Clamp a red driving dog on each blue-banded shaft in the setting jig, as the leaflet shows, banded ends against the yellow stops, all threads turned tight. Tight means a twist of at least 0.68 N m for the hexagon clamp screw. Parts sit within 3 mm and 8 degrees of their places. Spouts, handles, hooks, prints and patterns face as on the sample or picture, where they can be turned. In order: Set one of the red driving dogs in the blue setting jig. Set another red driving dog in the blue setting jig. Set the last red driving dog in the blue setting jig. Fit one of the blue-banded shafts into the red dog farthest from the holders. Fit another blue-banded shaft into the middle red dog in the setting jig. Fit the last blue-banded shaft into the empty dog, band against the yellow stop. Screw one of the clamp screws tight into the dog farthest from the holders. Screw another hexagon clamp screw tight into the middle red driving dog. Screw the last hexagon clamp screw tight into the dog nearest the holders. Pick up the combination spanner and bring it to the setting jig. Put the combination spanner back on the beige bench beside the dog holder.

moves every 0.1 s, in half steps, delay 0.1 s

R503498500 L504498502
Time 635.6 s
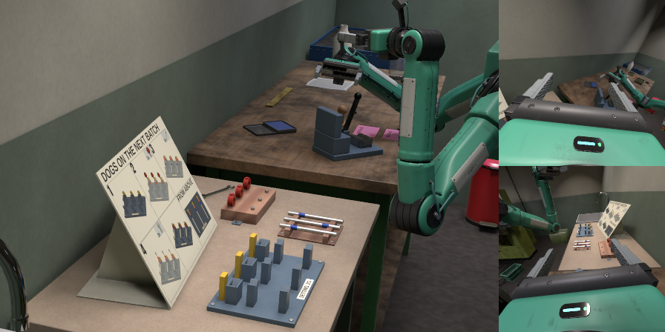C519 R577628832477507403403492523110e670670899 L574577723451507587587497550110e609664663

B497503494
B490511479
B481520461
B475526450
B475527449
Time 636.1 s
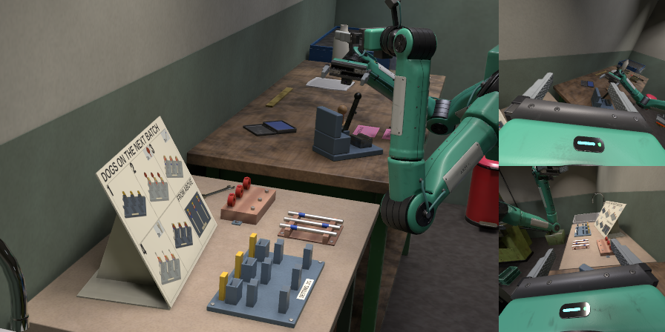C519 R584628836469507405405492530110e679670896 L573577727458507590590497543110e604664664

B480521459
B490511478
hold
hold
hold
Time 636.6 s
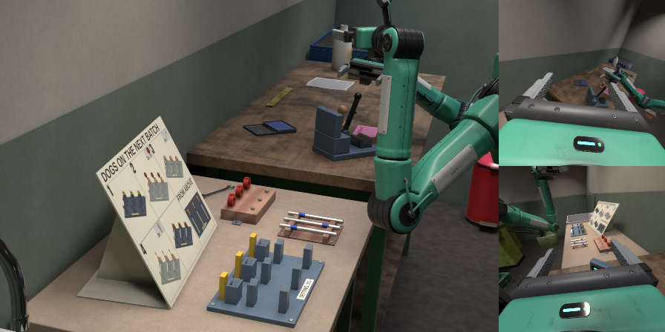C519 R594628838460507409408492539110e697670887 L572577731467507594594497534110e596664665

hold
hold
L503498497
R503500503
hold
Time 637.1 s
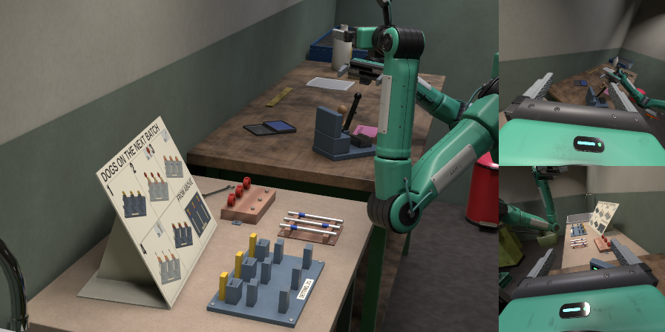C519 R594628837460507409408492539110e697670887 L573577730467507594594497534110e596664666

hold
hold
L493506501500498500460
L478516502499496498460
L454532504493492495460
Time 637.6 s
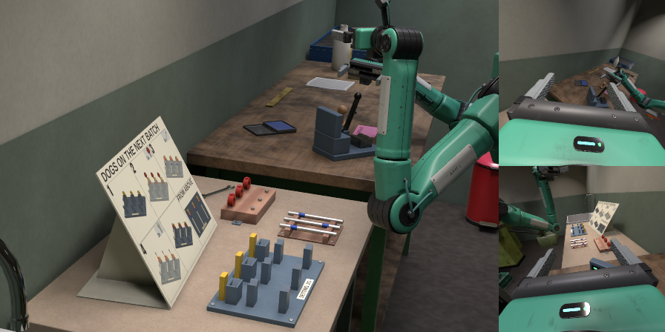C519 R594628838460507409408492539110e698670887 L571578731466507594594497535095e597664666

L434546505490486490476
L419560505487480487500
L411566506487478487500
L410572504486476486500
L412574503486476486500
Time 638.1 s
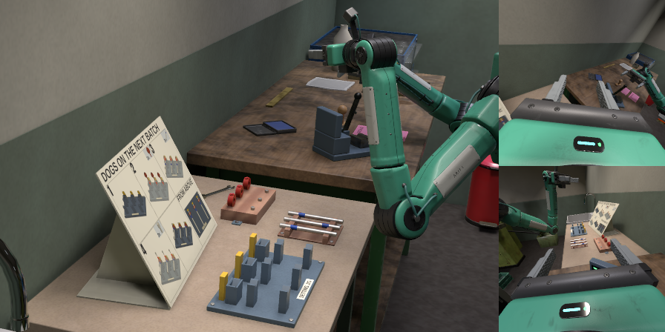C519 R594628838460507409408492539110e698670887 L551593732454520586587492548060e600668664

L414576503485476489500
L417580503485474489500e508510501
L422582502487474487500
L427586503487474487500
L432590502488474489500
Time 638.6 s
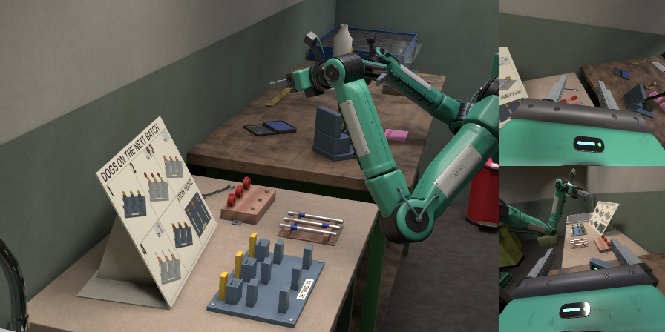C519 R594628838460507409408492539110e698670887 L528614733440537571573490567060e604670663

L435592499488474489500
L442596499488474489500e507518515
L448600499487474490500e508524519
L455604499488472492500
L462604498488472492500
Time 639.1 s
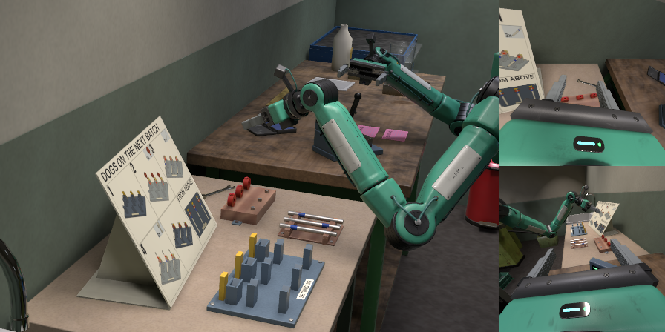C519 R594628838460507409408492539110e698670887 L512641733430550550555493583060e606675665

L469606497488474492500
L476608496490474490500
L486598496491476492500
L492586496492480494500
L497564497495486497500e516524523
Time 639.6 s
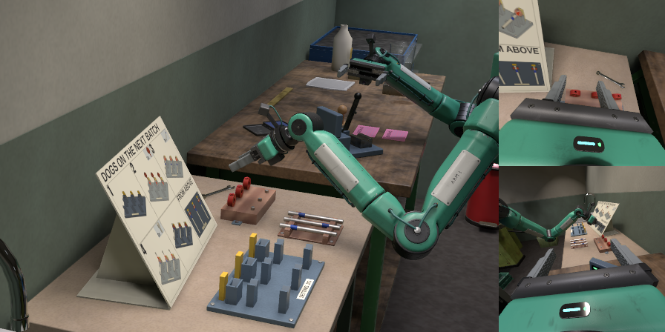C519 R594628838460507409408492539110e698670887 L505669733425560528534498594060e611682670

L502542499496492498500e512518518
L503520500
hold
hold
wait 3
L506494501
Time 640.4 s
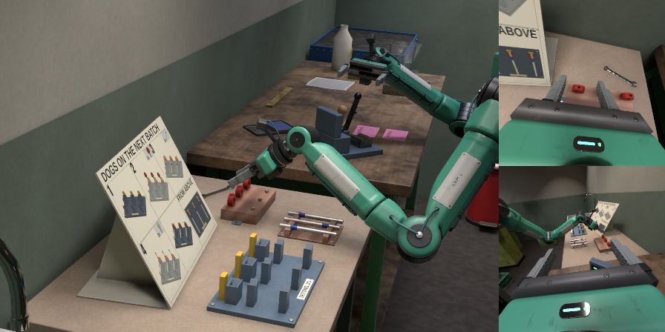C519 R594628838460507409408492539110e698670887 L504677732424561523529500596060e614686673

L506492501
hold
hold
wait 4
L500508500
L496522501
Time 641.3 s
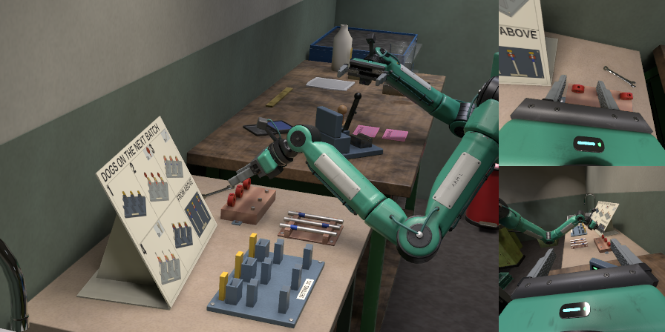C519 R594628838460507409408492539110e698670887 L504677732424561523529500596060e614686673

L493540501
L490552500
L493552501
L497540503
L500520500
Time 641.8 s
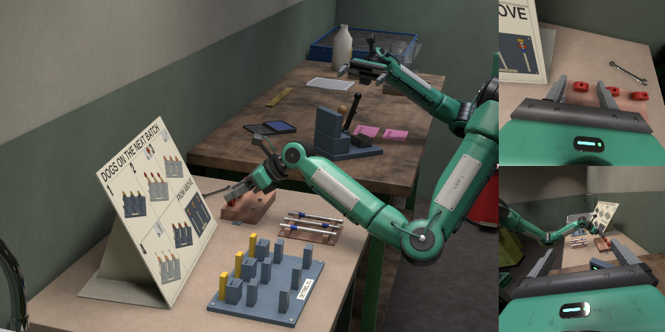C519 R594628838460507409408492539110e698670887 L502689733425561523529500596060e617688674

L503506500
hold
hold
L503496500499500498460
L503496500500500500460
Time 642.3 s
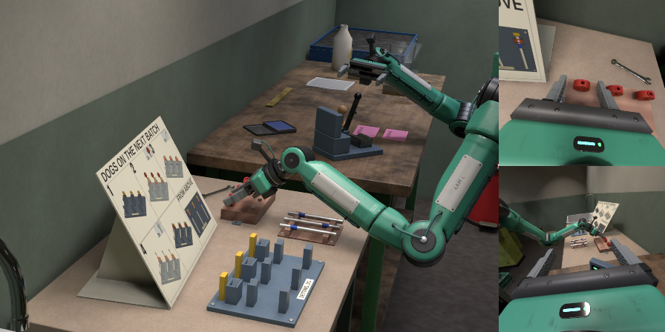C519 R594628838460507409408492539110e698670887 L502691733425561523529500596060e618689674

L503496500498500501460
L503498500498500501467
L503496500
L501484502
L502466499
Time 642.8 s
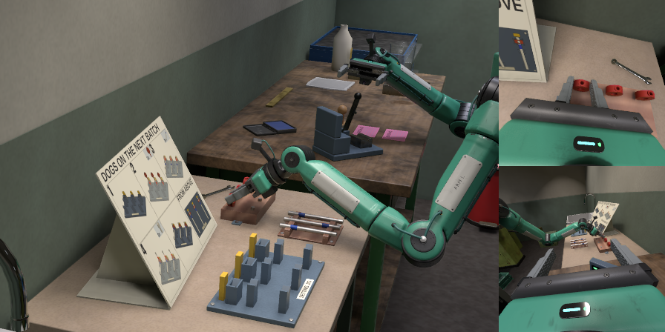C519 R594628838460507409408492539110e698670887 L502690733424562522529501596032e618689674

L502438496
L504414486
L505410459500500500500
L507420430e488468458
L506442407e506472448
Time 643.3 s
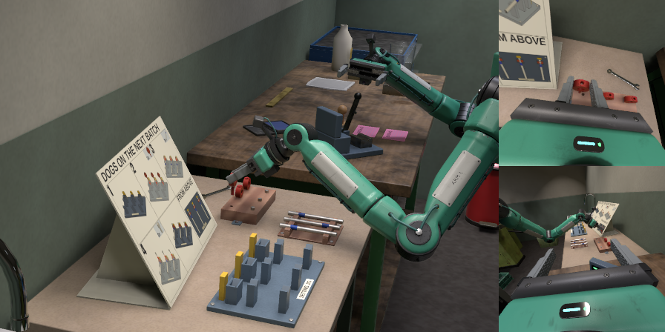C519 R594628838460507409408492539110e698670887 L502673727425562523529501596032e613684670

L506462394e519476445
L506478388e531480446
L507488386e535484451
L507494386e535488458
L508496387e533490465
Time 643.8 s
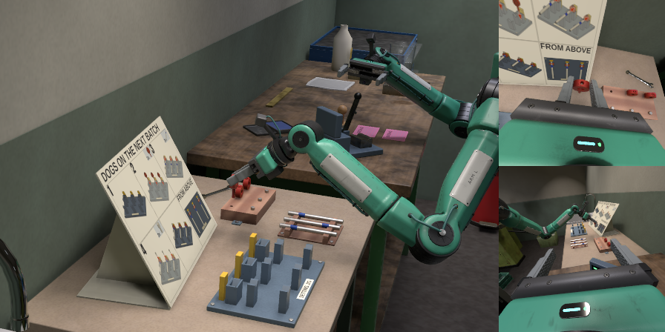C519 R594628838460507409408492539110e698670887 L503666698425562523530500596032e619678656

L507498386e531490469
L507498386e527490473
L508498384e521490475
L508496384e518488478
L508496387e512486480
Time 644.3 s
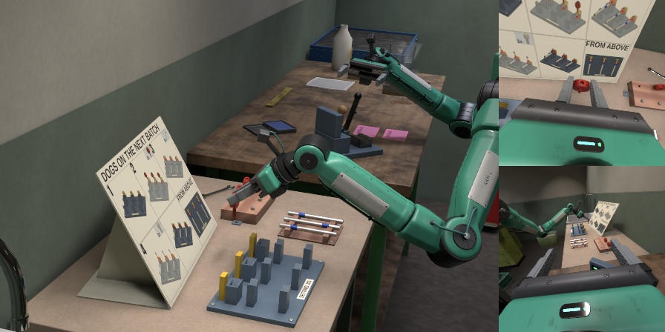C519 R594628838460507409408492539110e698670887 L503666667425562523530500596032e627675648

L508498387
L508500387
L507498386498500501500
L507502386
L506510388
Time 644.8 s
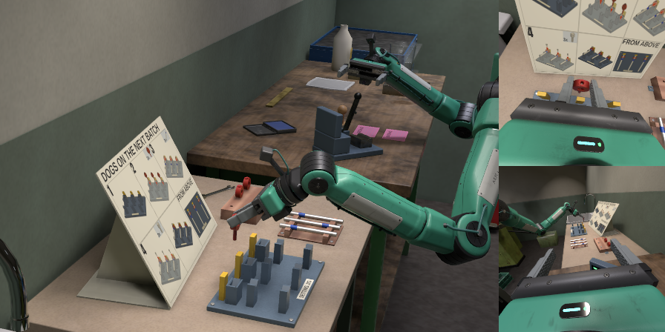C519 R594628838460507409408492539110e698670887 L504667637425562523530500595032e629671642

L507522398
L507532414
L505532447
L504526476e492504506
L502514493
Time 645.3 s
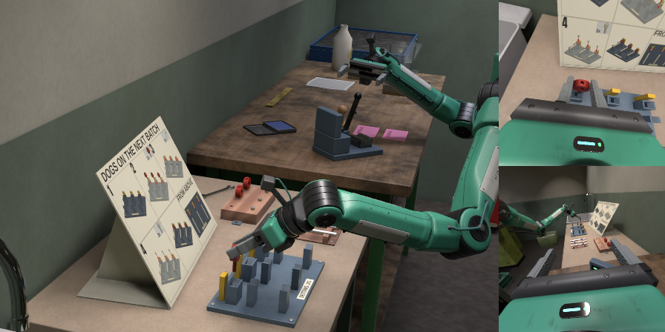C519 R594628838460507409408492539110e698670887 L505674615425562523530500595032e628666639

hold
hold
L504496502
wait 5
L504504499498500501500
L506514498
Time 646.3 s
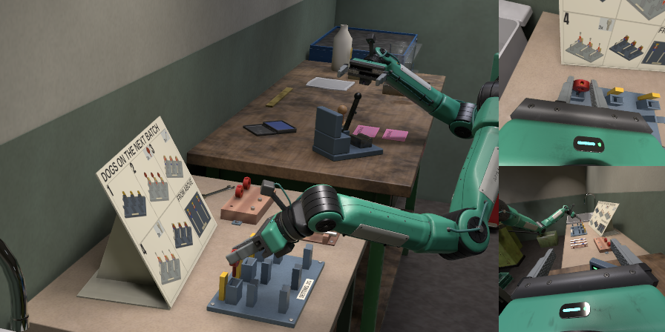C519 R594628838460507409408492539110e698670887 L505676615425562523530501596032e627667640

L506528498497500500500
L504536499
L503534500
L504528502
L503518500498500501500
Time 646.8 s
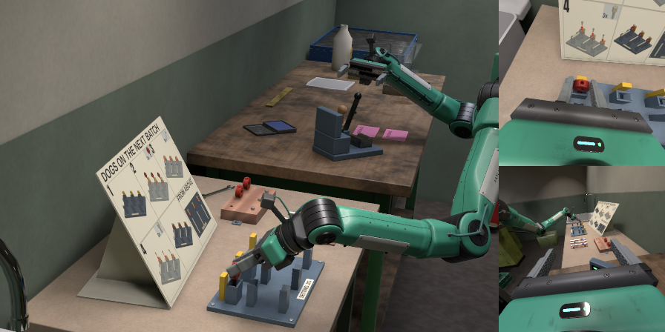C519 R594628838460507409408492539110e698670887 L505683614425562522530502595032e629669641

L503514500
hold
hold
hold
L503496500500500500526
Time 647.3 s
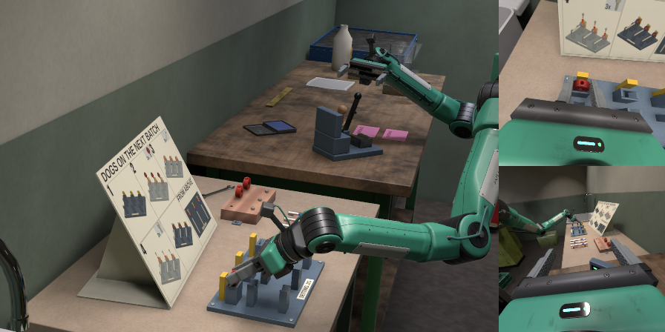C519 R594628838460507409408492539110e698670887 L505687614425562522530503595032e629670642

hold
hold
hold
L503490500
L503478500
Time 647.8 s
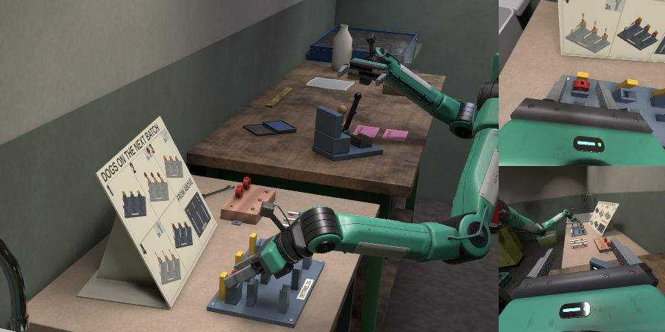C519 R594628838460507409408492539110e698670887 L505687614425562522530503595058e629670642

L505456509
L503434523e496492495
L504430549
L502444581
L503466604
